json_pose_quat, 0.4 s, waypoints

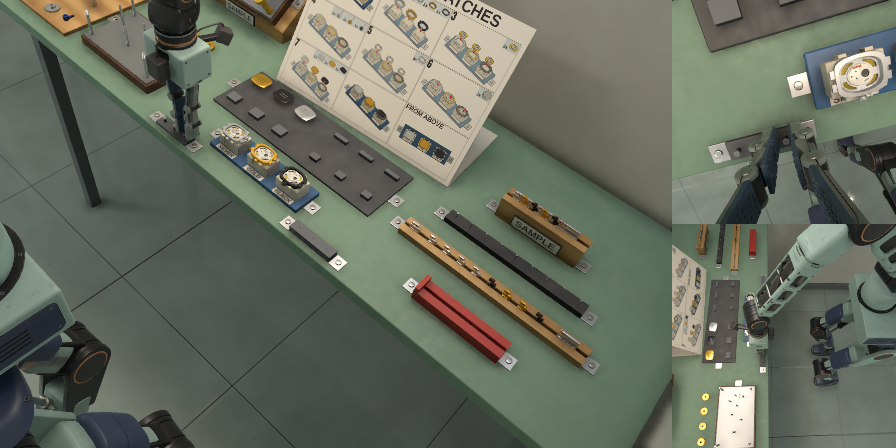R 468 150 852, 0 0 -100, 1 -100 0, 15. Base. Camera -3 -536 1616, 51 36 -78, 67 -73 11
{"arm": {"position": [0.468, 0.150, 0.852], "rotation": [0.001, 1.000, 0.003, 0.001], "gripper": 0.015}, "base": [0.000, 0.000, 0.000]}

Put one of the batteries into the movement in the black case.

{"arm": {"gripper": 0.007}}
